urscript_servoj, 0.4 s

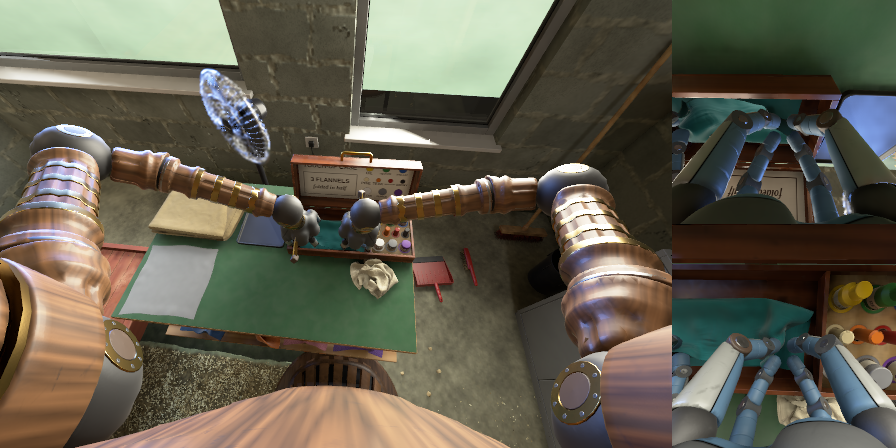R joints 32 73 -120 115 42 -72 -127, 569 -36 891, 31 4 -95, -66 -71 -24, 20, tips 0 -20 179, 20 0 178, 0 20 178, -20 0 179. L joints 42 82 -128 120 40 -61 52, 570 144 891, 31 -4 -95, -66 71 -25, 21, tips 0 20 178, 20 0 179, 0 -20 179, -20 0 179. Torso joints 477. Camera 105 3 1708, 53 4 -85, 7 -100 0
servoj([0.5559, 1.2808, -2.0885, 2.0078, 0.7332, -1.2500, -2.2181]) # right
rq_move(229) # right
set_thumb([0.000, -0.020, 0.179]) # right
set_index([0.020, 0.000, 0.178]) # right
set_middle([0.000, 0.020, 0.178]) # right
set_ring([-0.020, 0.000, 0.179]) # right
servoj([0.7344, 1.4351, -2.2380, 2.0952, 0.7037, -1.0628, 0.9115]) # left
rq_move(228) # left
set_thumb([0.000, 0.020, 0.178]) # left
set_index([0.020, 0.000, 0.179]) # left
set_middle([0.000, -0.020, 0.179]) # left
set_ring([-0.020, 0.000, 0.179]) # left
set_torso([0.477])

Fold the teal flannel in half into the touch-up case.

servoj([0.5581, 1.2815, -2.0896, 2.0116, 0.7323, -1.2509, -2.2167]) # right
rq_move(222) # right
set_thumb([0.000, -0.023, 0.179]) # right
set_index([0.023, 0.000, 0.178]) # right
set_middle([0.000, 0.022, 0.178]) # right
set_ring([-0.022, 0.000, 0.179]) # right
servoj([0.7364, 1.4341, -2.2394, 2.0988, 0.7003, -1.0649, 0.9134]) # left
rq_move(222) # left
set_thumb([0.000, 0.022, 0.178]) # left
set_index([0.022, 0.000, 0.179]) # left
set_middle([0.000, -0.023, 0.179]) # left
set_ring([-0.023, 0.000, 0.179]) # left
